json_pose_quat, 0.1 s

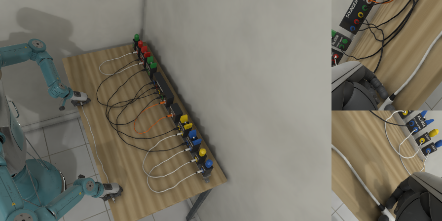R 468 -447 -3, 0 -21 -98, 100 2 0, 5, tips 18 32 106, 18 62 108, 6 43 74. L 474 143 -2, 1 21 -98, -100 4 0, 5, tips 18 -32 106, 18 -61 108, 6 -43 74. Base. Camera 383 -883 1295, 33 50 -80, 90 -41 11
{"right": {"position": [0.468, -0.447, -0.003], "rotation": [0.073, 0.698, 0.709, -0.073], "gripper": 0.005, "thumb": [0.018, 0.032, 0.106], "index": [0.018, 0.062, 0.108], "middle": [0.006, 0.043, 0.074]}, "left": {"position": [0.474, 0.143, -0.002], "rotation": [0.076, -0.689, 0.717, 0.073], "gripper": 0.005, "thumb": [0.018, -0.032, 0.106], "index": [0.018, -0.061, 0.108], "middle": [0.006, -0.043, 0.074]}, "base": [0.000, 0.000, 0.000]}

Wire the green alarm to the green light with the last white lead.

{"right": {"position": [0.468, -0.447, -0.006], "gripper": 0.001, "thumb": [0.018, 0.034, 0.106], "index": [0.019, 0.057, 0.108]}, "left": {"position": [0.474, 0.143, -0.006], "rotation": [0.076, -0.689, 0.717, 0.072], "gripper": 0.001, "thumb": [0.018, -0.034, 0.106], "index": [0.019, -0.056, 0.107], "middle": [0.006, -0.043, 0.075]}}
